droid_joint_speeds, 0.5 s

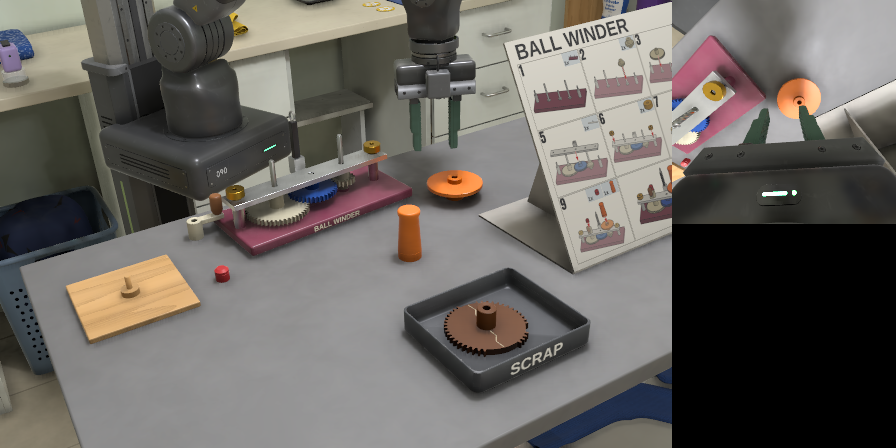R joints -7 41 81 -3 57 57, 598 -9 93, 3 -4 -100, 75 67 0, 42. Torso joints 487. Camera 1176 -895 543, -58 65 -48, 77 63 -7

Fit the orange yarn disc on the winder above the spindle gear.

[0.00, 0.19, -0.19, 0.09, 0.05, -0.96, 0.62, 0.000]
